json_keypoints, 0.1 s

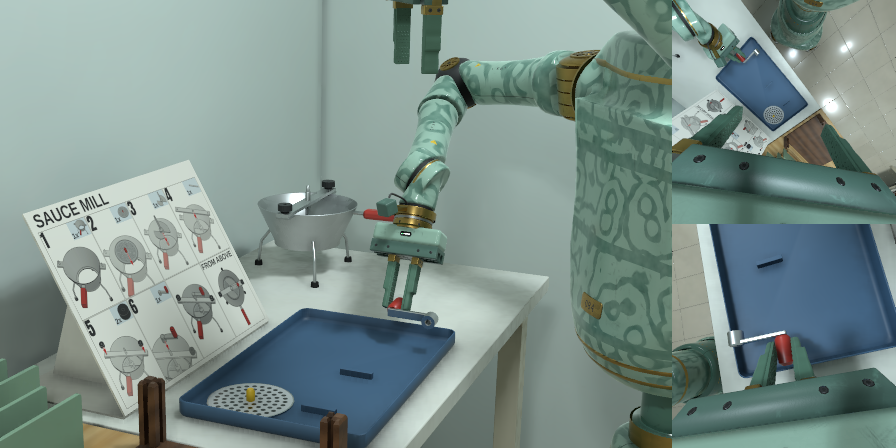R 362 -236 68, 29 36 -89, 80 -60 1, 20. L 410 -35 472, 0 0 -100, 0 100 0, 110. Base. Camera 841 1307 612, -23 -94 -25, -97 23 1
{"right": {"points": [328.1, -279.3, 174.8, 346.2, -223.3, 68.3, 378.5, -247.7, 68.6]}, "left": {"points": [410.1, -34.9, 591.7, 410.1, 30.1, 471.8, 410.1, -99.9, 471.7]}, "base": [0.0, 0.0, 0.000]}

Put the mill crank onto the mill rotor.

{"right": {"points": [345.3, -290.9, 220.9, 359.2, -252.5, 107.7, 375.9, -263.7, 107.7]}, "left": {"points": [410.4, -34.7, 591.7, 410.3, 30.3, 471.6, 410.4, -99.7, 471.7]}}
